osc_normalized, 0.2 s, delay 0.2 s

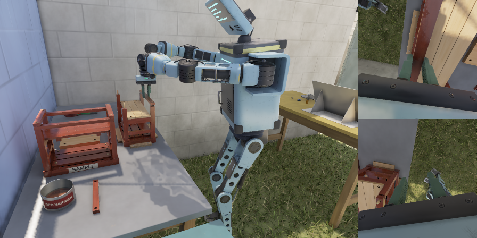R 533 -342 1104, 0 0 -100, -73 -69 0, 45. L 548 -65 1059, 0 0 -100, 95 31 0, 21. Base. Camera 438 1159 1402, -7 -93 -37, -100 6 4

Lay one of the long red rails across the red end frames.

[0.000, 0.000, 0.000, 0.000, 0.000, 0.000, 0.19, -0.004, 0.000, -0.029, 0.000, 0.000, 0.000, 0.99, 0.000, 0.000, 0.000]
